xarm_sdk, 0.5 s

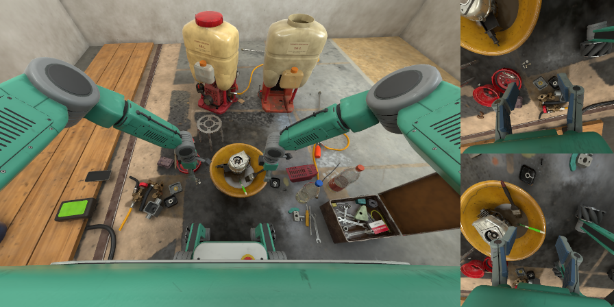R 462 -168 298, -1 0 -100, -100 2 1, 70. L 469 171 298, 0 0 -100, -100 2 0, 69. Base. Head 0 57. Camera 114 -1 1005, 54 0 -84, 0 -100 0
right.set_servo_cartesian([462.3, -167.6, 298.0, 179.7, -0.1, -90.9])
right.set_gripper_position(510)
left.set_servo_cartesian([469.1, 171.1, 297.9, 179.8, 0.2, -91.1])
left.set_gripper_position(508)
base.move(0.0, 0.0, 0.0)
head.move(0.0, 57.0)

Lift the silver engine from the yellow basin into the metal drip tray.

right.set_servo_cartesian([462.2, -167.5, 298.4, 179.8, -0.3, -90.9])
left.set_servo_cartesian([468.9, 171.2, 298.2, 180.0, 0.1, -91.1])
base.move(13.5, -2.0, -0.6)
head.move(0.1, 57.0)
